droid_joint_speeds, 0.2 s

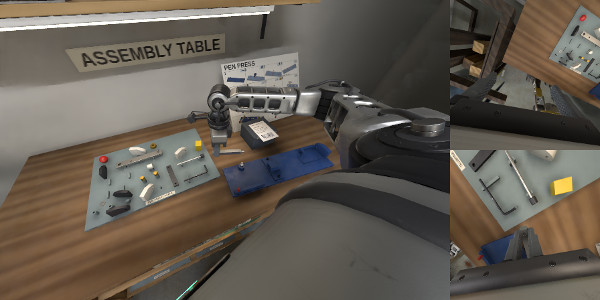R joints 59 59 -69 108 -103 84 -13, 414 -252 926, 1 11 -99, 86 -51 -5, 14. L joints -26 134 36 81 128 -97 17, 437 362 1250, 0 0 -100, 0 -100 0, 110. Torso joints 474. Base. Head -38 48. Camera 102 -49 1345, 53 -41 -74, -62 -79 0

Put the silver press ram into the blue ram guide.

[-0.08, 0.47, 0.00, 0.79, -0.04, 0.10, 0.06, 1.00, -0.01, 0.00, 0.00, -0.01, 0.00, 0.00, 0.00, 0.00, 0.000, 0.000, 0.000, 0.00, 0.00, 0.00]
